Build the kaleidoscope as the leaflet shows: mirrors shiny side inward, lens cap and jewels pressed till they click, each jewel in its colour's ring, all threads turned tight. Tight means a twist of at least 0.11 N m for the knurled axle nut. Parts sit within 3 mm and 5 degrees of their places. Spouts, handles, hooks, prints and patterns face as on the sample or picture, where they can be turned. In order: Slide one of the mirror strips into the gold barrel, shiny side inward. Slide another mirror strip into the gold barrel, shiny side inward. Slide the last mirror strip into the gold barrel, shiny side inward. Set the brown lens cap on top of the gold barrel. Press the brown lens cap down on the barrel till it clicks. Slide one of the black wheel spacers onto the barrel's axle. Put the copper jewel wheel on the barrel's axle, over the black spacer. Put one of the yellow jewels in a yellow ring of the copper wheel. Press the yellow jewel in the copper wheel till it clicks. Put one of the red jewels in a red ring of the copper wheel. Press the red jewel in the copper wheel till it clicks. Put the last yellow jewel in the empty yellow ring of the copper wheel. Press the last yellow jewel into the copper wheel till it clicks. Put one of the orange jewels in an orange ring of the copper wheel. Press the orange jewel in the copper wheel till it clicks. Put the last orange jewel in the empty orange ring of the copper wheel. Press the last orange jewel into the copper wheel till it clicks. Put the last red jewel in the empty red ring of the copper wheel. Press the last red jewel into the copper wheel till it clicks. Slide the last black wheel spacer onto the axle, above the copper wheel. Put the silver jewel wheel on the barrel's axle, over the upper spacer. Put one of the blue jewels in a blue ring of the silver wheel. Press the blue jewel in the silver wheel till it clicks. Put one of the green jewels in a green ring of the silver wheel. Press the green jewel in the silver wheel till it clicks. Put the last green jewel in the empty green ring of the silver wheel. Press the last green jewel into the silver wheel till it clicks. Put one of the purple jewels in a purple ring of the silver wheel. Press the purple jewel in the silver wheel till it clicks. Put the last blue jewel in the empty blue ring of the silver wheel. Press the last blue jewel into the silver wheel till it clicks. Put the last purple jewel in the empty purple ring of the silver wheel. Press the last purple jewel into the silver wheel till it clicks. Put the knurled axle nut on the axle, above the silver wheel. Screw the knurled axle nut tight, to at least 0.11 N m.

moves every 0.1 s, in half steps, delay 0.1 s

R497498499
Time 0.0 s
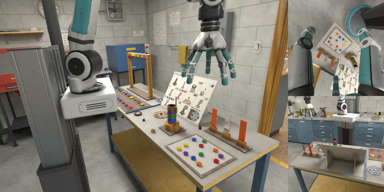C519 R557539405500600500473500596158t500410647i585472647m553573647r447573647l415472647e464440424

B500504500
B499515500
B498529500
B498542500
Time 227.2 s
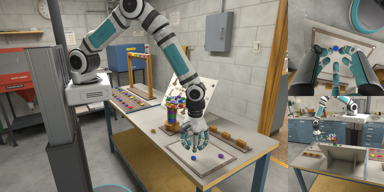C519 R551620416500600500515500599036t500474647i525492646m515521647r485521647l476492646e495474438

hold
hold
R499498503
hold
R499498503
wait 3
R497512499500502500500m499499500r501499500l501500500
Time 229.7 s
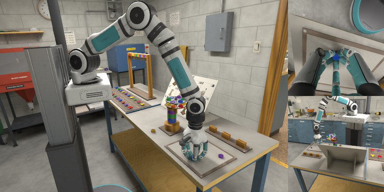C519 R551633416499600500516500599017t500482647i518495647m510514647r491513647l485495647e501484436

R495454510i491502496
R495440523t500507497
R493426538t500507496i490503495m494492495l508502495
R490416547m494491495r506492495l508503495
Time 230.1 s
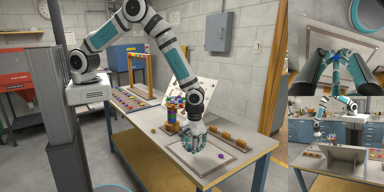C519 R550623419500600500516500599017t500482647i517494647m509514647r491512647l485495646e498477438

R489412552t500508496i489503494m494491494l509503495
R490412554t500509496i488503494m493489494r507490494l510503495
R490412556t500509495i487504493m493489493r508490493l511503494
R491414557
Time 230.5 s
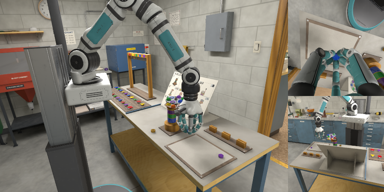C519 R549604430500600499516501599016t500483647i517495647m509513647r491512647l485495646e489463447

R488420561
R487424565
R487430571
R485436578
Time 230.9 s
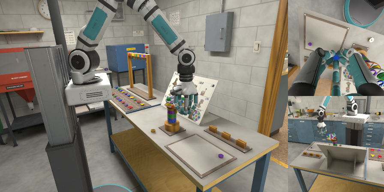C519 R546587444500600499516501599016t500483646i517495647m509513647r491512646l485495646e478452455

R485442585
R484450587
R484458589
R483464591
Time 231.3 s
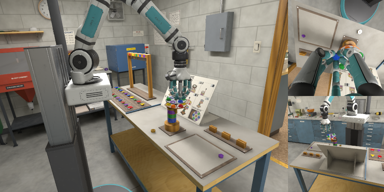C519 R543575462500600499516501599016t500483646i517495647m509513647r491512646l485495646e468446463

R484468593
R485472591502500499500
R487484578
R489496558
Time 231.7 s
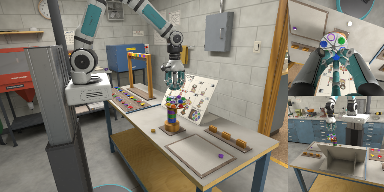C519 R540569482500600499516501599016t500483646i517495647m509513647r491512646l485495646e462443469

R491510532
R495518512
R499514503
hold
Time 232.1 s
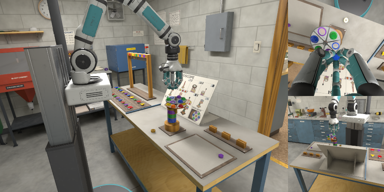C519 R539572489500600500516500599016t500483646i517495647m509513647r491512646l485495646e463444472

hold
R497498497
hold
Rt500509496i487503493m494489493
R499500496
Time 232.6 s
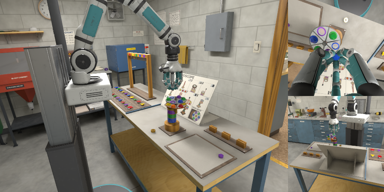C519 R539572489500600500516500599016t500483646i517495647m509513647r491512646l485495646e463444472

R498500494
hold
Rr508491494l510502495
hold
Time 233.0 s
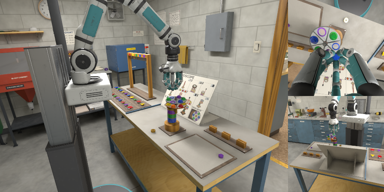C519 R539572489500600500516500599016t500482647i517494647m510513646r491512646l485495646e463444472

hold
R496510493
R493522490500502500500
R490538488500504500500
